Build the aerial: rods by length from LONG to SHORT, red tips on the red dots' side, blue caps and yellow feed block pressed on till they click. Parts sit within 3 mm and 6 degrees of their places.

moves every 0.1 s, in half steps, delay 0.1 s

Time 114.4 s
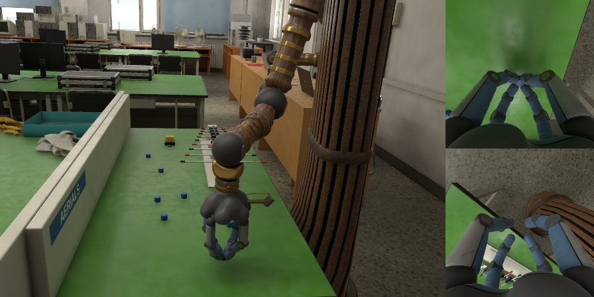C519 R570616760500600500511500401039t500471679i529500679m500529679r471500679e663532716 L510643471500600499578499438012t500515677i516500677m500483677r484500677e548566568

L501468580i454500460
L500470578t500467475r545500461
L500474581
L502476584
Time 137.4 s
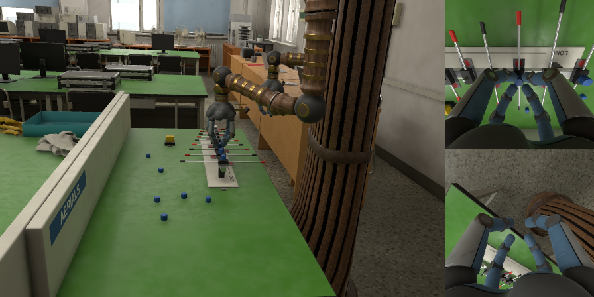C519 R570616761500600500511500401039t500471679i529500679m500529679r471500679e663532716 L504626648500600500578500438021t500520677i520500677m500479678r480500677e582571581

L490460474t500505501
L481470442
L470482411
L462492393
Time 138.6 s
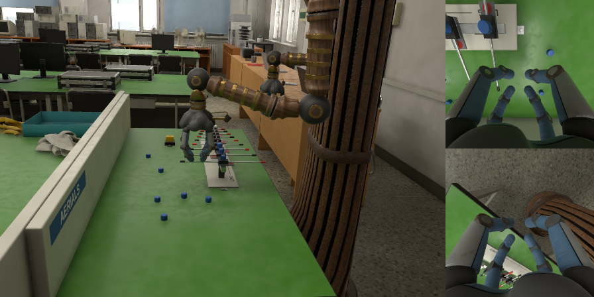C519 R570616761500600500511500401039t500471679i529500679m500529679r471500679e663532716 L482623587500600501578500438039t500529678i529500679m500470679r471500678e585571578

L459526379
L458528381
L458532381
L459534383
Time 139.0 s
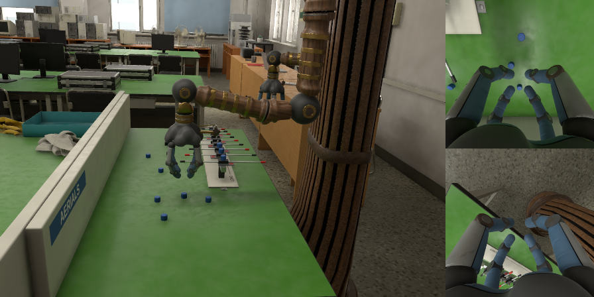C519 R570616761500600500511500401039t500471679i529500679m500529679r471500679e663532716 L473629561501600501578500438039t500529678i529500679m500470679r471500678e576571578

L460538385
L464540396
L469542412
L476544433
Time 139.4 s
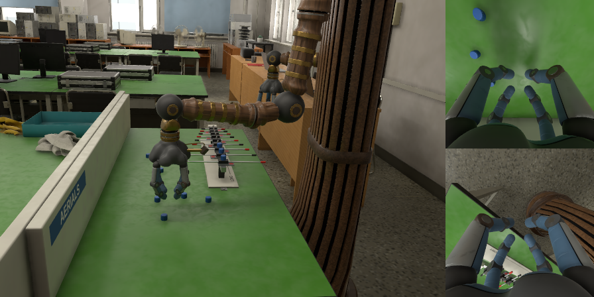C519 R570616761500600500511500401039t500471679i529500679m500529679r471500679e663532716 L465638538501600501578500438039t500529678i529500679m500470679r471500678e562570576

L484542456
L493532479
L498522497
L501510502
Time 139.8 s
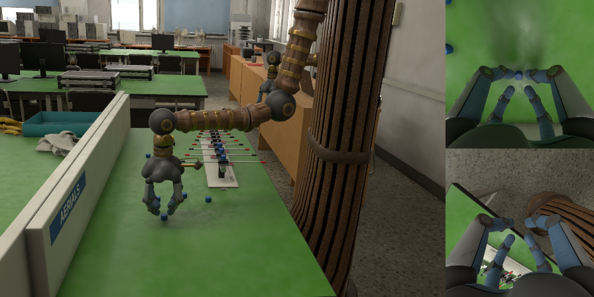C519 R570616761500600500511500401039t500471679i529500679m500529679r471500679e663532716 L462646529501600501578500438039t500529678i529500679m500470679r471500678e555568575

hold
L500498500
hold
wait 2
L501498502
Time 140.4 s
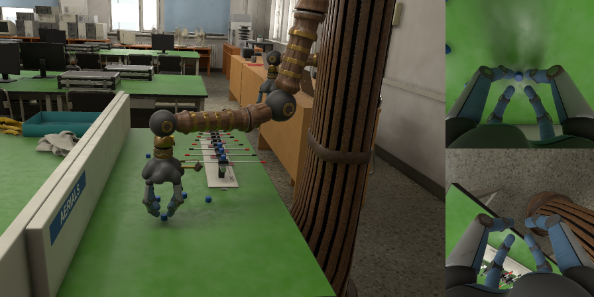C519 R570616761500600500511500401039t500471679i529500679m500529679r471500679e663532716 L462647529500600500578500438039t500529678i529500679m500470679r471500678e555569575

hold
hold
hold
L502516503t500495500i495500500m500505500r505500500
L503530505t500490500i490500500m500511500r510500500
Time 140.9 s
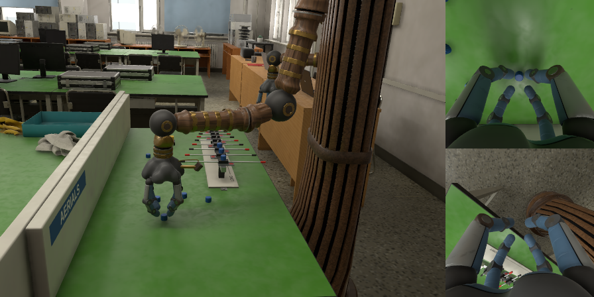C519 R570616761500600500511500401039t500471679i529500679m500529679r471500679e663532716 L462647530500600500578500438039t500529678i529500679m500470679r471500678e555569575

L504524502t500489500i489500500m500512500r511500500
L502510499t500496498i493500497m500507497r507500497
L502502499t500483490i474500484m500526484r526500484
Lt500501501i500500501m500500501r499500501
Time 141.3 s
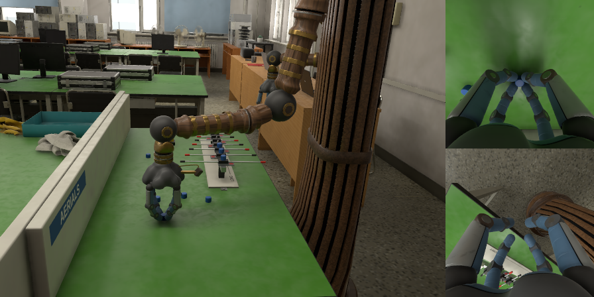C519 R570616761500600500511500401039t500471679i529500679m500529679r471500679e663532716 L462652530500600500578500438018t500519678i519500678m500481679r481500678e555569575

Lt500486493i480500489m499521489r520500489
L502496499t500472480i460500469m499540468r540500468
L503486501t500466473i454500458m499547457r547500457
L504472507t500468475i456500461m500545460r545500460
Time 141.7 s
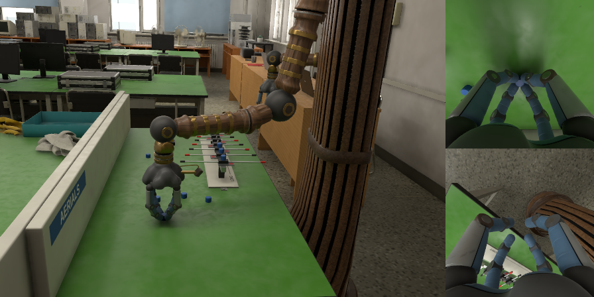C519 R570616761500600500511500401039t500471679i529500679m500529679r471500679e663532716 L462652530500600500578500438013t500516677i516500677m500484678r484500677e555569575

L511458531t500469476r544500461
L520450560t500468474i455500458m499547457r546500458
L530448589t500466473i453500456m499548454r548500455
L534448612t500465471i451500453m499550451r550501452
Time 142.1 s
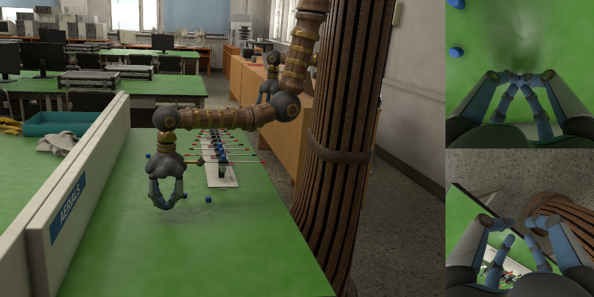C519 R570616761500600500511500401039t500471679i529500679m500529679r471500679e663532716 L464643537500600500578500438012t500516676i516500677m501484677r484500677e561570576

L538452621
L540458624
L540462627
L540466627
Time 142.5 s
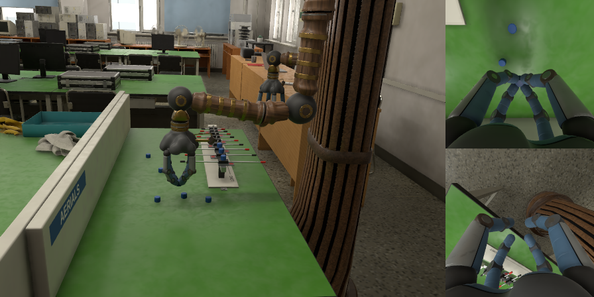C519 R570616761500600500511500401039t500471679i529500679m500529679r471500679e663532716 L472633562499600499578500438012t500515676i516500676m500484677r484500677e574571578

L540468627
L538470628
L538472628
L538472628
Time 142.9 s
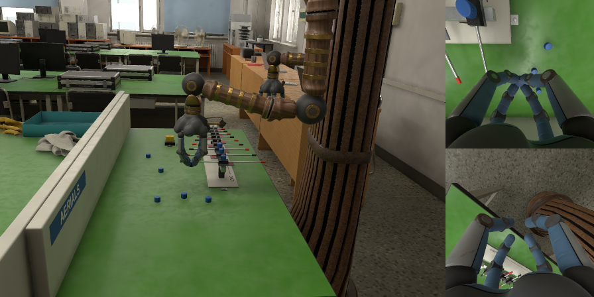C519 R570616761500600500511500401039t500471679i529500679m500529679r471500679e663532716 L480626590499600499578500438012t500515676i516500676m500484677r484500677e582571578

L541474629
L541476629
L538480628
L538482628
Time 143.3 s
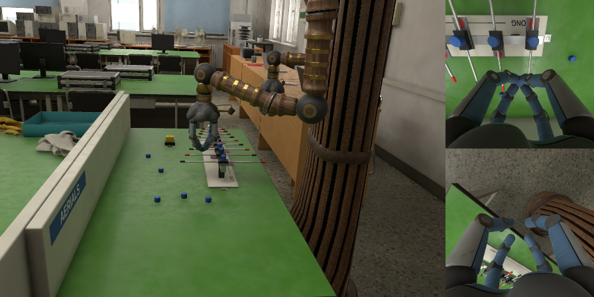C519 R570616761500600500511500401039t500471679i529500679m500529679r471500679e663532716 L488620618499600499578500438012t500515676i516500676m500484677r484500677e583571579

L539484630
L540488627
L535496615
L530502602
